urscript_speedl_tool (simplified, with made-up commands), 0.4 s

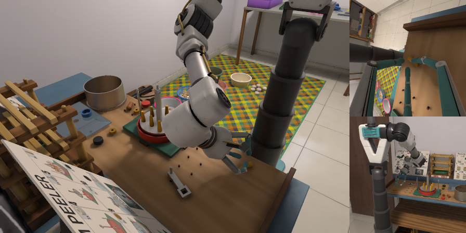R 200 497 449, 63 71 32, -63 71 -31, 21, tips 0 -17 199, 15 9 199, -15 8 199. Base. Camera 567, -1 60 80, 100 2 0

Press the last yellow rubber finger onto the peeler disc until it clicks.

speedl(in_tool([0.002, 0.019, 0.051, -0.01, 0.03, 0.02]), a=5)
rq_move(223)
set_thumb([0.000, 0.000, 0.000])
set_index([0.000, 0.000, 0.000])
set_middle([0.000, 0.000, 0.000])
set_base([0.000, 0.000, 0.000])
